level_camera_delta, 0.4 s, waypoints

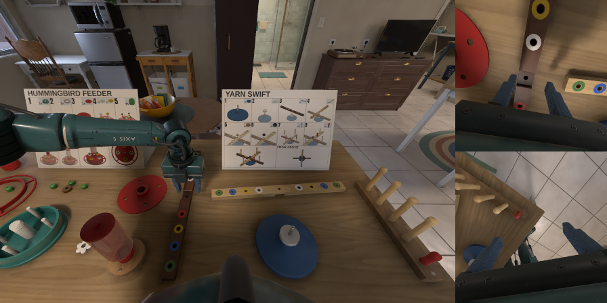R 513 265 111, 0 100 1, 73 0 -68, 110. L -126 446 348, 0 100 -1, 100 0 -3, 52. Base. Camera 1351, 0 64 77, 100 0 0

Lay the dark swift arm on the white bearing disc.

R500501500 L500503501500500500500 B500500500
